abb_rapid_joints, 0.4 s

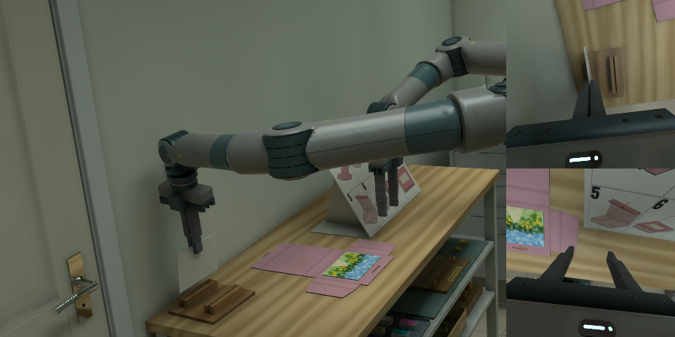R joints 91 27 -109 109 -95 72 -104, 547 -91 92, 0 0 -100, 12 -99 0, 74. L joints 85 43 -90 53 96 -79 -77, 770 447 145, 8 -13 -99, -100 -6 -8, 2. Torso joints 784. Base. Camera -406 1600 794, 62 -74 -28, -78 -62 -11
T_ROB_R: MoveAbsJ [91.2,27.0,-108.5,108.8,-95.3,72.4,-104.3], vmax, fine, tool0;
T_ROB_R: g_MoveTo 74.2;
T_ROB_L: MoveAbsJ [85.4,42.9,-90.0,53.0,95.8,-79.1,-77.4], vmax, fine, tool0;
T_ROB_L: g_MoveTo 1.8;
Set_torso [784.0];
Set_base [0.0,0.0,0.0];

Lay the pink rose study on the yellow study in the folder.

T_ROB_R: MoveAbsJ [91.2,27.0,-108.5,108.8,-95.2,72.5,-104.4], vmax, fine, tool0;
T_ROB_L: MoveAbsJ [86.4,53.5,-93.4,87.0,85.6,-68.2,-52.4], vmax, fine, tool0;
T_ROB_L: g_MoveTo 0.0;
Set_torso [782.8];
